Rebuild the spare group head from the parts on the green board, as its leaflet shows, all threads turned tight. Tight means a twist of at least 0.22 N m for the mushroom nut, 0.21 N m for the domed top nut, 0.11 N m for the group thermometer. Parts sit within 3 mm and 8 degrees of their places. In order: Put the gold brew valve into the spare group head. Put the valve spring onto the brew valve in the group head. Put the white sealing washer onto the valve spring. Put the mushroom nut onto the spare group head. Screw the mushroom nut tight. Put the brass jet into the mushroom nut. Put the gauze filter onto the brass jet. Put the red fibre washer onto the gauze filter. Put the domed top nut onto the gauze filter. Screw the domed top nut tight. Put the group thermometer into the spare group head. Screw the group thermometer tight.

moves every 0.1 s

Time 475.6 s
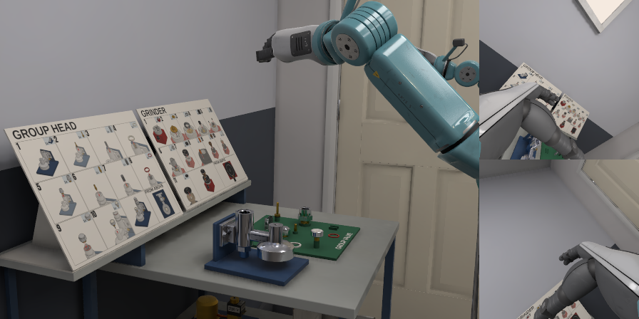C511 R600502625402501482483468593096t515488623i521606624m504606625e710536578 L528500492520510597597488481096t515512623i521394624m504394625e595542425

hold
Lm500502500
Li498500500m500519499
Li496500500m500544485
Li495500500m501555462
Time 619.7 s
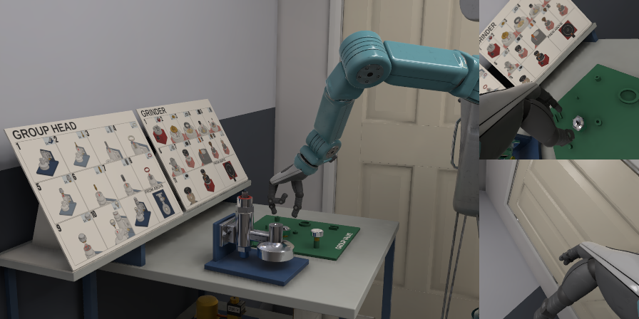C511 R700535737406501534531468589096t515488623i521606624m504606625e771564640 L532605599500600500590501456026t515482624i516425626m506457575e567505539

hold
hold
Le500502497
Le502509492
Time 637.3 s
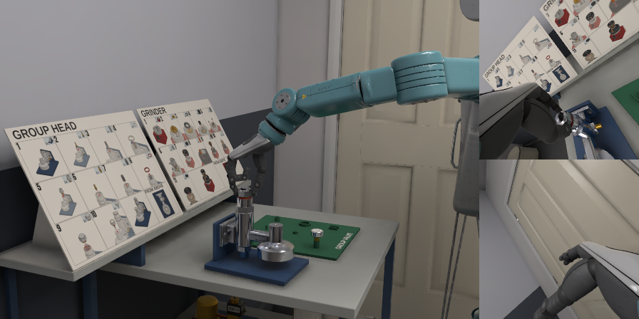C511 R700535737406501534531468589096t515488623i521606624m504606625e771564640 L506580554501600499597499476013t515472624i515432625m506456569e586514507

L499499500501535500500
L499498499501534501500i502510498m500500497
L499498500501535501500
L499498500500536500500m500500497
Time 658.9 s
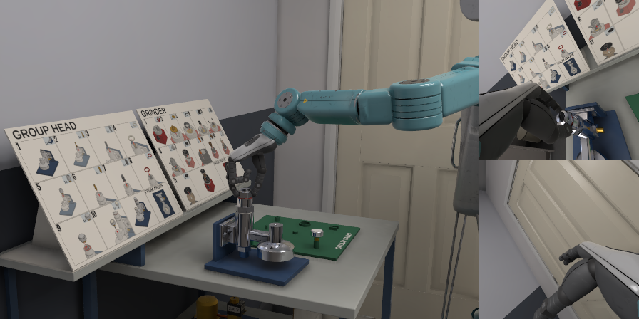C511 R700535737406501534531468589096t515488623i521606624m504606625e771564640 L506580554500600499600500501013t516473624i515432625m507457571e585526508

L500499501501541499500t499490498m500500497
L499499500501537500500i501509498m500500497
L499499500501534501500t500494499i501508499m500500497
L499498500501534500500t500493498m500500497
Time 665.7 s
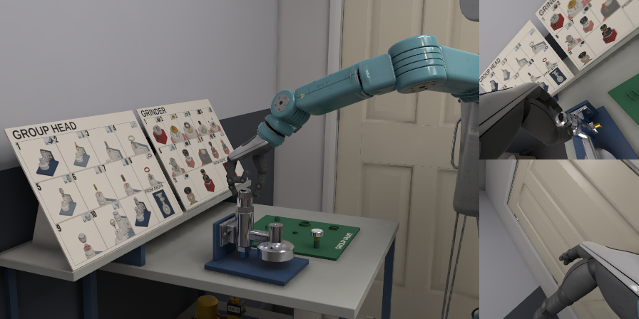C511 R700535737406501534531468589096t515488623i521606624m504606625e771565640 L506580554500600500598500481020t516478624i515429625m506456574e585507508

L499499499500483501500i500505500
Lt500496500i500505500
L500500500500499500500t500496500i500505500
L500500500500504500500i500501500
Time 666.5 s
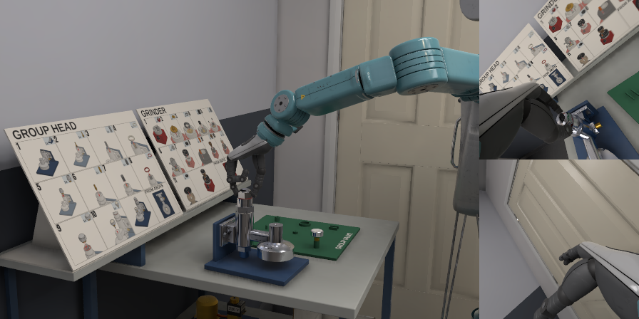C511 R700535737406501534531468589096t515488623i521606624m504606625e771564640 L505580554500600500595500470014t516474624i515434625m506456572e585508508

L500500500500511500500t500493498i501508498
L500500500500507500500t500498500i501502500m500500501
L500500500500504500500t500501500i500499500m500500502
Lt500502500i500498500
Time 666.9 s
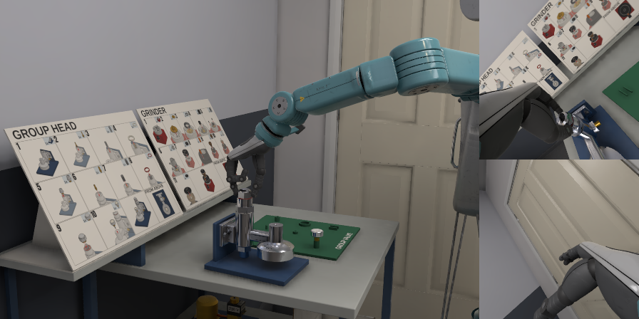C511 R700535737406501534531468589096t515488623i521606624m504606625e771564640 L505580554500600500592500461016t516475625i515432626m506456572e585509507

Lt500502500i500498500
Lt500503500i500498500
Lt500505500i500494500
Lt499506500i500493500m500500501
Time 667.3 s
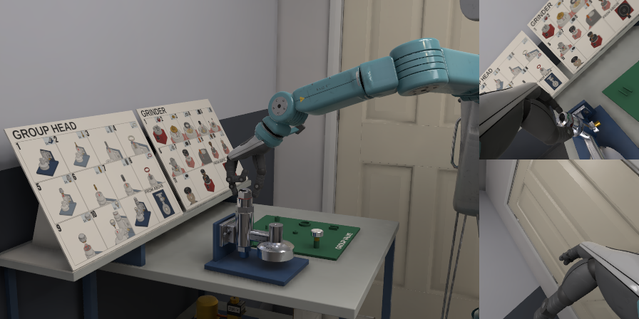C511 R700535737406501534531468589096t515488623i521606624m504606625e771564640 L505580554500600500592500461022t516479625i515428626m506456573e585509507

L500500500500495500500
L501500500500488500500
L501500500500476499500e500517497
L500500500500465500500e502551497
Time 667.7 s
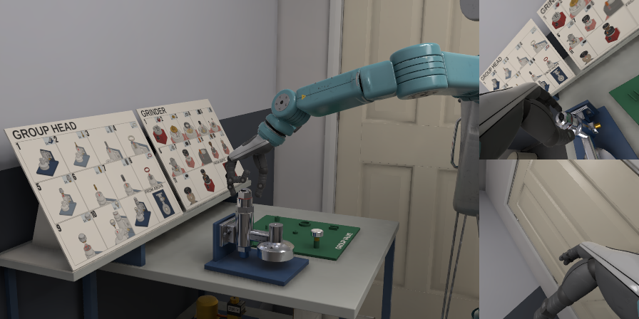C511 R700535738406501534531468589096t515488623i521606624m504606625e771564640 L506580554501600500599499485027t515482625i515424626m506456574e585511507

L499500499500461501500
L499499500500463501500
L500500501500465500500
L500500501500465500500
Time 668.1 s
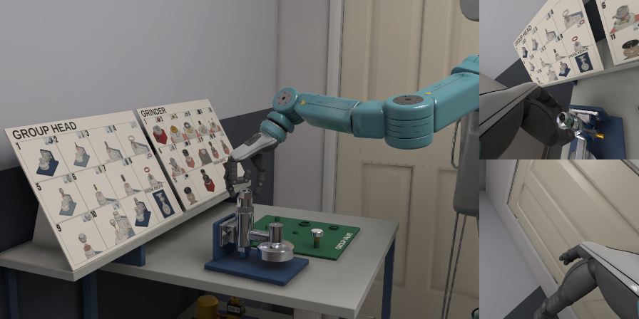C511 R700535738406501534531468589096t515488623i521606624m504606625e771564640 L505580554500600501592500538027t515482625i515424626m506456574e584534512

L500500501499463500500e484525532
L501500501499462499500t500496500i500503500
L501500501499470499500t500493500i500506500
L500501501499482500500
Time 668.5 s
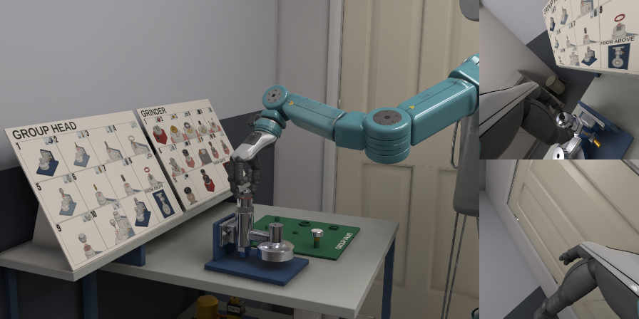C511 R700535738406501534531468589096t515488623i521606624m504606625e771564640 L505580554500600500565500576021t516478625i515428626m506456574e578543525

L500500500500492500500t500495500i500506500
L500500499500498500500t500496500i500506500
L500500500500501500500t500496500i500506500
Lt500496500i500506500
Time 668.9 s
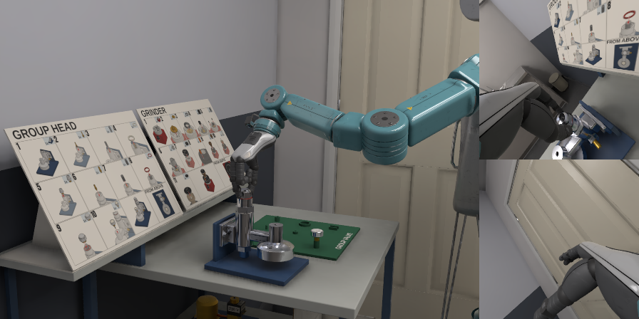C511 R700535737406501534531468589096t515488623i521606624m504606625e771564640 L505580554500600500562500578015t516474625i515433626m506456574e577544527

L500501500500502500500t500494498i501508498
Lt501479493i503522492m500500498
Lt503465485i506535483m500500497
L500500500500502500500t504461482i507538480m500500497
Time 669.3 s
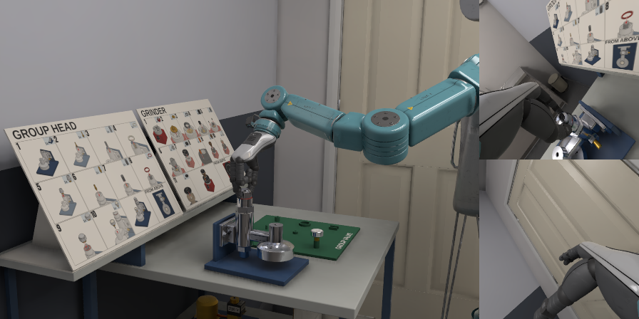C511 R700535737406501534531468589096t515488623i521606624m504606625e771564640 L505580554500600500563500577012t516472624i515435625m506456572e577544527

L501500500500508500500t504461482i507538480m500500497
L500499500500514500500m500500497
L500500500500526500500m500500497
L500500500500537500500m500500497
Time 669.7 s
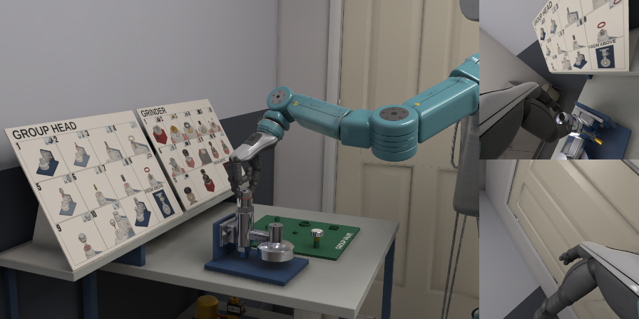C511 R700535738406501534531468589096t515488623i521606624m504606625e771564640 L505580554500600500583501556011t517472624i515435625m506456568e580541521

L500500500500539500500
L500500500500535500500m500500497e512463472
L500500500500533500500
L500500501501533499500t499462482m500500497
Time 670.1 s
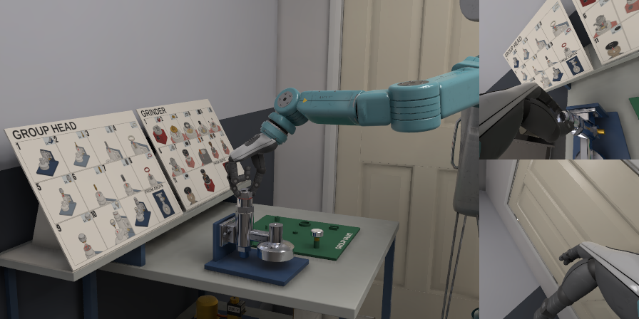C511 R700535737406501534531468589096t515488623i521606624m504606625e771564640 L505580553500600499600500509011t523471624i515435625m506456565e585527508

L500500502501530499500t496463483m500499498
L500500503501525500500
L500499503501519501500
L500499503501514500500t492463483i508539480m500500499
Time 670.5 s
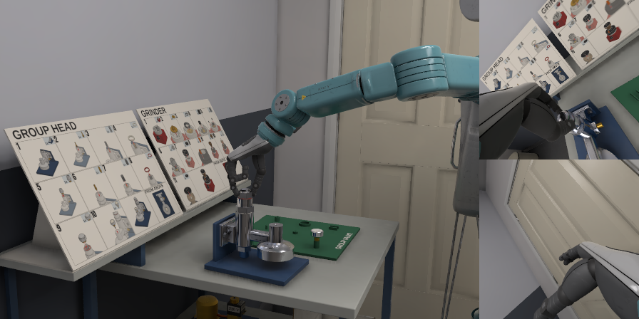C511 R700535737406501534531467589096t515488623i521606624m504606625e771565640 L505580553500600499597500477011t526470624i515435625m506455563e585511507

L501499503501509500500
L501499503t490463483
hold
Lt489464483i508540479
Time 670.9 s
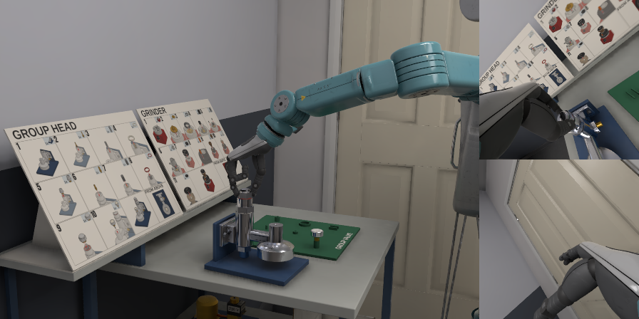C511 R700535737406501534531467589096t515488623i521606624m504606625e771565640 L505580553500600500596500472011t525470624i515435625m506455562e586510507

Lt492470488i506533485
Lt495488497i502514496
Lt500501500i500499500
Lt500501500i500499500
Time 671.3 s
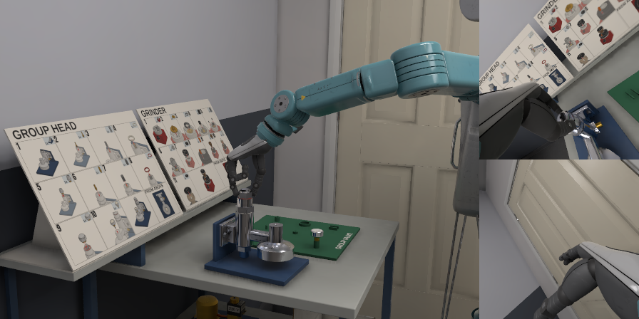C511 R700535737406501534531467589096t515488623i521606624m504606625e771565640 L505580554499600500596500472014t525472624i514432626m506455562e586510507

Lt500501500i500499500
Lt500502500i500499500
Lt499505500i501497500m500500501
Lt495510500i501491499m500501505
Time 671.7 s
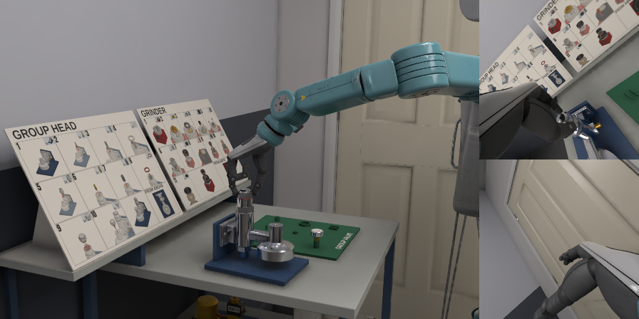C511 R700535737406501534531468589096t515488623i521606624m504606625e771565640 L505580554500600500596500471018t525475624i515429626m506455563e586510507

Lt493509500i501491499m500501506
Lt492506500i500496499m500500506
Lm500500506
Lt497501500i500502500m500500505
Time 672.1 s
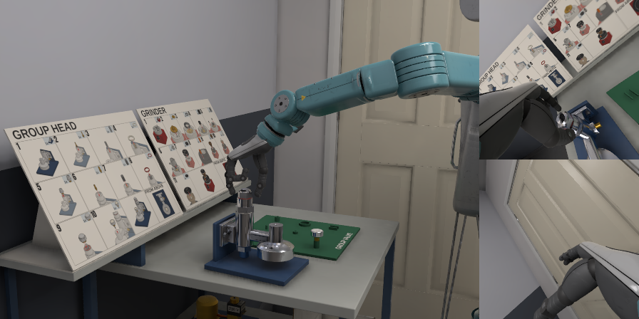C511 R700535737406501534531468589096t515488623i521606624m504606625e771565640 L505580554500600500596500471028t517483624i515423625m506456571e586510507

Lt498500500m500501504
hold
hold
L500490500
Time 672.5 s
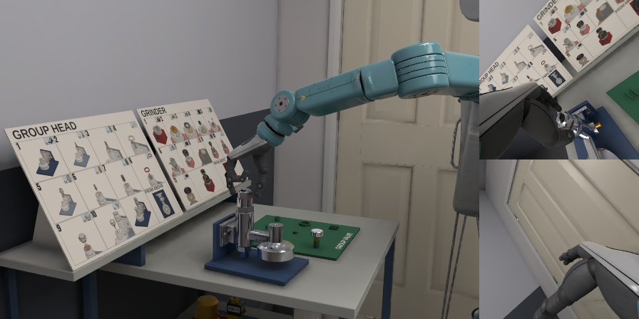C511 R700535737406501534531468589096t515488623i521606624m504606625e771565640 L505580554500600500596500471027t515483624i515424625m506457574e586510507

L501480501
L507475503500497500500
L515479507500493500500
L528489513500488500500
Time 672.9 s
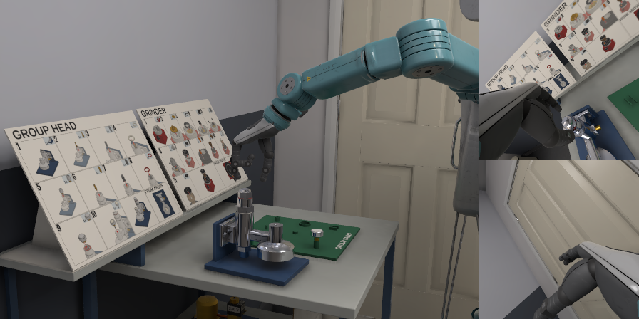C511 R700535737406501534531468589096t515488623i521606624m504606625e771565640 L510571556499600500598501478027t515483624i515424625m506457574e587500507

L540501518500484499500
L545511521500483499500
L546517522500483500500
L545522522500483500500
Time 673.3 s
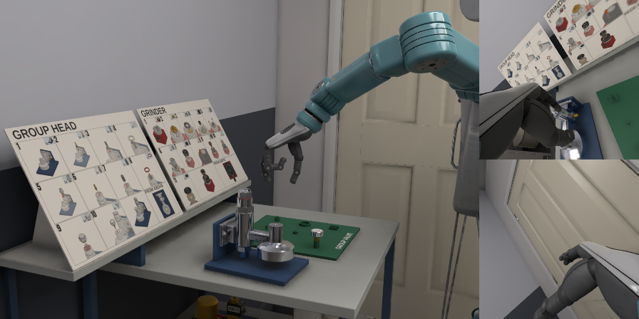C511 R700535737406501534531468589096t515488623i521606624m504606625e771565640 L529576565499600499600501502027t515483624i515424625m506457574e589497507

L543525522500483500500
L541529521501484500500
L539532519500484499500
L534534517500485499500e505592513
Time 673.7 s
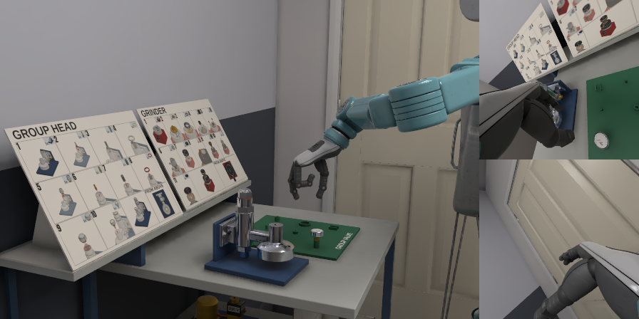C511 R700535737406501534531468589096t515488623i521606624m504606625e771565640 L546588573500600500597500525027t515483624i515424625m506457574e586526507

L528535517500487500500e506572521
L518529513499491500500
L509522508
L503512503500498499500
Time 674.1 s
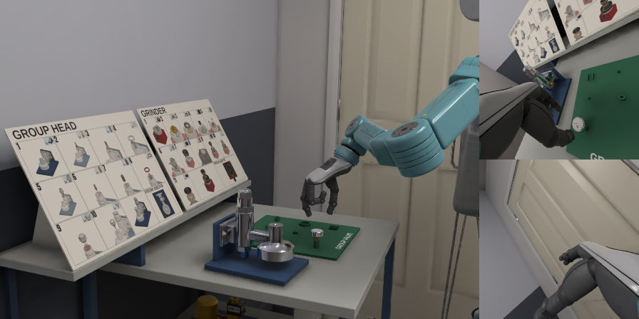C511 R700535738406501534531468589096t515488623i521606624m504606625e771564640 L553599578500600500593500536027t515483624i515424625m506457574e588548514

L501505500
L500501499500500500500
hold
hold
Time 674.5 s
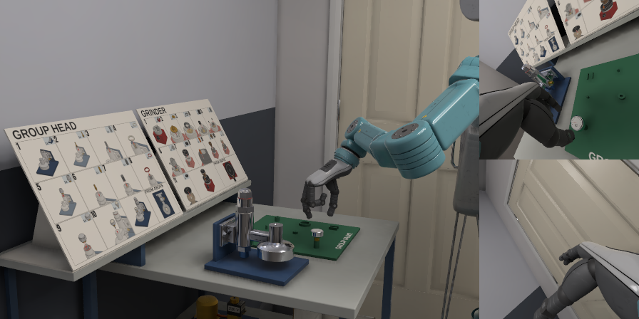C511 R700535737406501534531468589096t515488623i521606624m504606625e771564640 L553600578500600500593500536027t515483624i515424625m506457574e588549514

Le505509501
Le512520503
Le517527505
Le519528507
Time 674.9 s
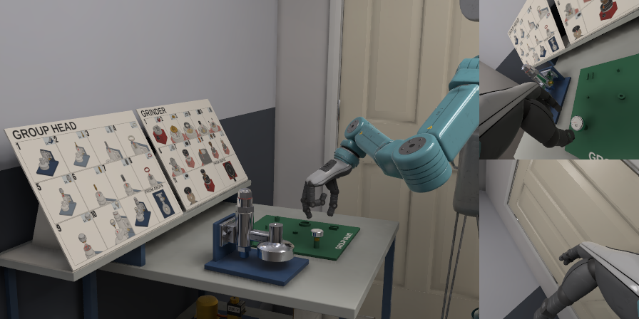C511 R700535737406501534531468589096t515488623i521606624m504606625e771564640 L553600578500600500593500536027t515483624i515424625m506457574e593556515

L499500500e519528509
Le514520508
L500500500
hold
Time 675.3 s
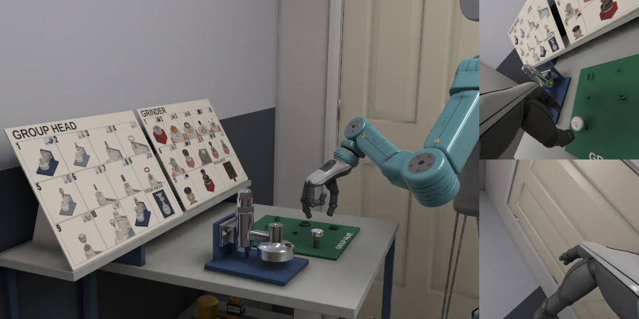C511 R700535737406501534531468589096t515488623i521606624m504606625e771564640 L552600578500600500593500536027t515483624i515424625m506457574e598564518

hold
hold
L499509501
L499517502
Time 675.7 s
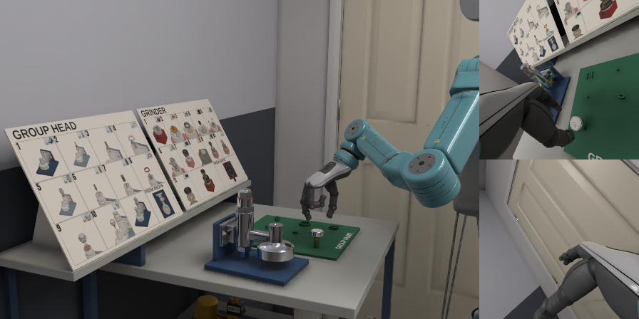C511 R700535737406501534531468589096t515488623i521606624m504606625e771564640 L552602578500600500593500536027t515483624i515424625m506457574e599564518

L499519503
L498517503t500498500i500502500
L498515502t500495500i500504500
L499513501
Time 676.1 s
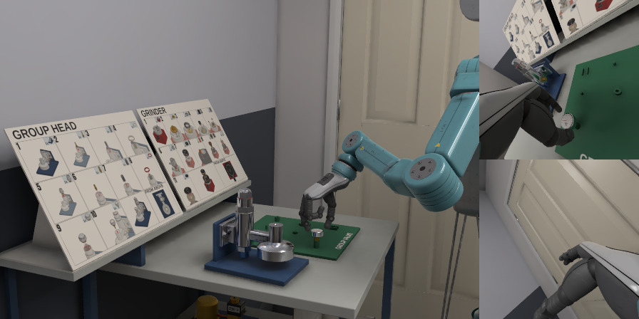C511 R700535738406501534531468589096t515488623i521606624m504606625e771564640 L552609579500600500593500536023t515480624i515427625m506457574e601566519

L499511501i500503500
L499509502t500497500i500503500
Lt500497500i500503500
Lt500497500i500503500
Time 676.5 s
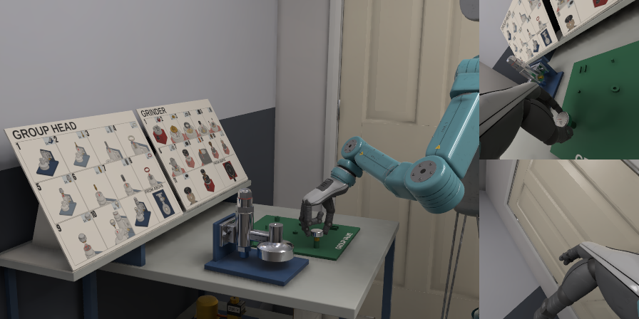C511 R700535738406501534531468589096t515488623i521606624m504606625e771564640 L551612579500600500593500536018t516476624i515430625m506457574e601568520

L500500500t500497500i500503500
Lt500496500i500503500
Lt499500500i499500500
Lt500496499i500504499m500500499
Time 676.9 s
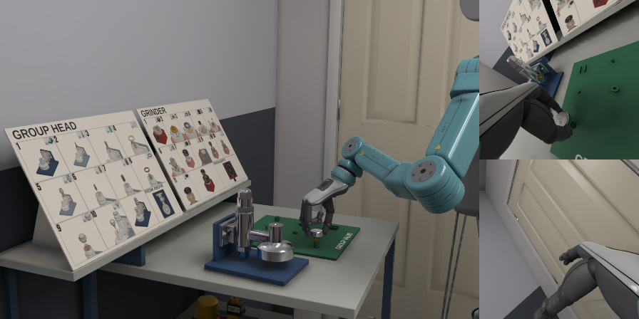C511 R700535738406501534531468589096t515488623i521606624m504606625e771564640 L551612580500600500593500536017t515475624i515430625m506457574e601568520

Lt500492498i501508498m500500497
hold
L500499500t500491498i501509498m500500497
L500492500m500500497
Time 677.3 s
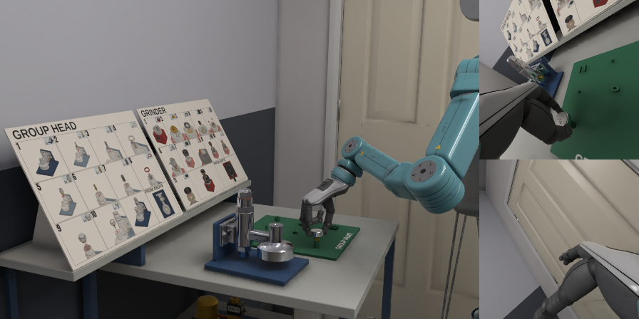C511 R700535737406501534531468589096t515488623i521606624m504606625e771564640 L551612579500600500593500536015t515474624i515432625m507457570e601568520

L499484500t501491498m500500497
L498478498m500500497
L496474495m500500497
L489469485500501500500i501509498m500500497
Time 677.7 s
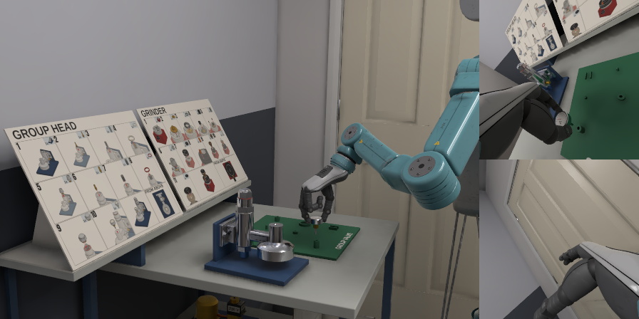C511 R700535738406501534531468589096t515488623i521606624m504606625e771564640 L550602578500600500593500536015t515474624i515432625m507457566e599565519

L481466475m500500497
L474467468500502500500e494468475
L471471463
L469476461499502500500m500499499
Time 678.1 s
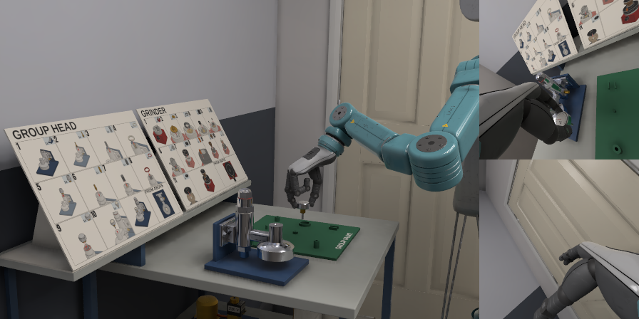C511 R700535737406501534531468589096t515488623i521606624m504606625e771564640 L539589564500600500594500534015t515474624i515432625m507457564e597553510

L468480460
L468485460500502500500
L470490462
L477497471500501501500
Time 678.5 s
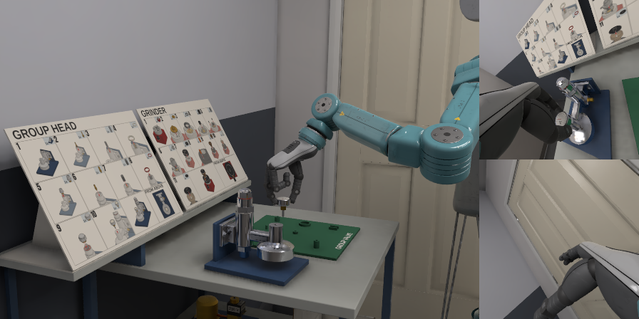C511 R700535737406501534531468589096t515488623i521606624m504606625e771564640 L526583548501600500595499531015t515474624i515432625m507456563e600549504

L485502481499501501500
L493504491
hold
hold
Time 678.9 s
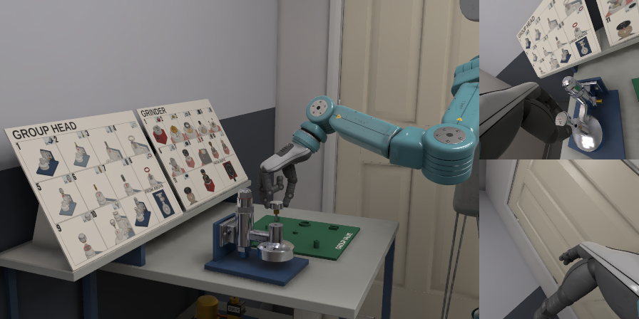C511 R700535737406501534531468589096t515488623i521606624m504606625e771564640 L523584544500600500595500530015t515474624i515432625m507456563e601549504

hold
hold
hold
hold
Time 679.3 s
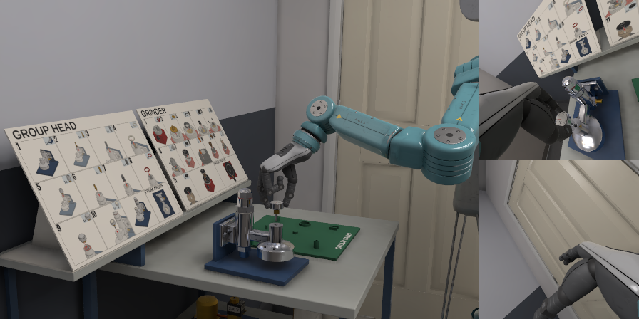C511 R700535737406501534531468589096t515488623i521606624m504606625e771564640 L523584545500600499595500530015t515474624i515432625m507456563e601549504

hold
L500504502
L500508502
L500510501
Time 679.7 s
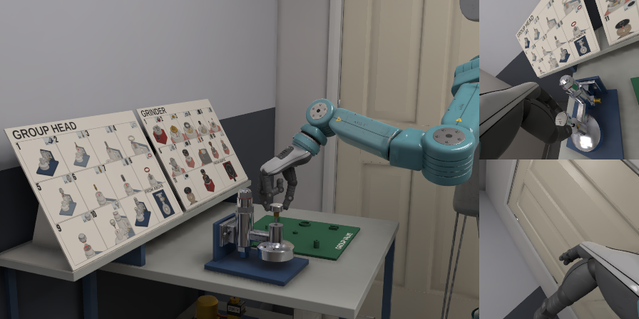C511 R700535738406501534531468589096t515488623i521606624m504606625e771564640 L523586545500600499595500530015t515474624i515432625m507456563e601549504

L500511500
L500510500
L500508500
Le501499499
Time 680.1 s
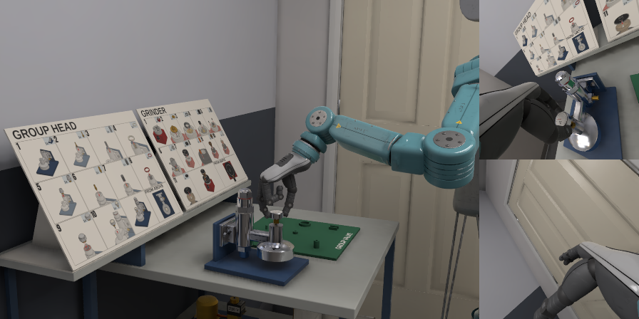C511 R700535737406501534531468589096t515488623i521606624m504606625e771564640 L523590545500600499595500531015t515474624i515432625m507456563e602551505

hold
hold
hold
L500500501501507500500
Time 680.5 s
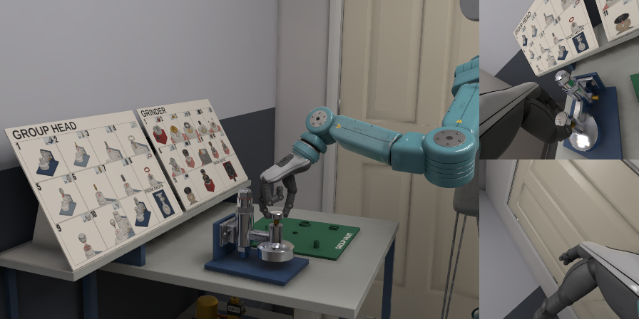C511 R700535737406501534531468589096t515488623i521606624m504606625e771564640 L523590545500600500596500529015t515474624i515432625m507456563e602550504

L500500501501516500500
L501500500500528500500
L500501500500539500500
L500501500500546500500
